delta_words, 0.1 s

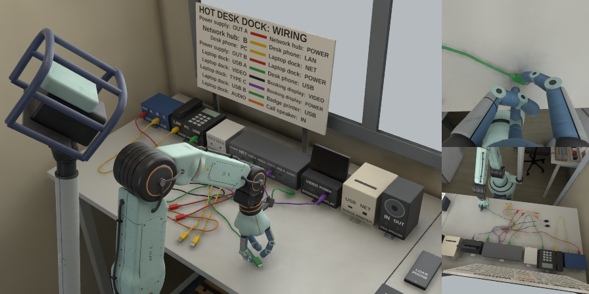R 17 1151 1106, 4 100 -8, 39 -9 -91, 31, tips 0 28 102, 18 10 147, -18 11 147. Base. Camera 1179, -4 58 81, 100 7 0

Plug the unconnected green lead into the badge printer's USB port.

R left 1 down 4 away 3 tipaway 0 close 1t500500500i500500500m500500500 B500500500
